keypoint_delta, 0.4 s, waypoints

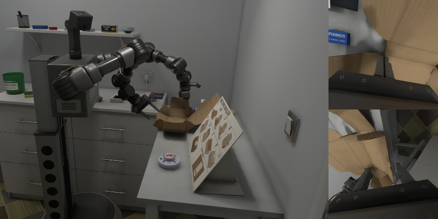R -46 551 1441, 72 66 22, -69 72 9, 68. L 175 552 1574, 19 98 -2, -12 0 -99, 2. Base. Camera 628, 1 34 94, 100 -4 0

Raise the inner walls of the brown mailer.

R531530496473528504528470497 L500503500501500505500500496 B500500500
